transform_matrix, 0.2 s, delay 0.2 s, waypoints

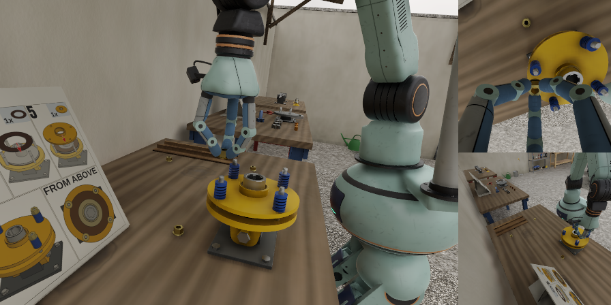R 332 371 1019, 0 -2 -100, -83 -56 1, 12, tips 0 -14 146, 13 8 145, -12 7 146. Base. Camera 230 812 1145, 20 -94 -28, -97 -24 11
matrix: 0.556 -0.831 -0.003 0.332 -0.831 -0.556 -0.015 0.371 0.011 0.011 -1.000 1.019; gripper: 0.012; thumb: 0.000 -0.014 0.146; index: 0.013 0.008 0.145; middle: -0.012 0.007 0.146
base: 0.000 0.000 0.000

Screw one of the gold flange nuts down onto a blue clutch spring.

matrix: 0.546 -0.838 0.002 0.332 -0.838 -0.546 -0.011 0.369 0.010 0.004 -1.000 0.999; gripper: 0.000; thumb: 0.000 -0.005 0.141; index: 0.001 0.001 0.139; middle: -0.001 0.001 0.140
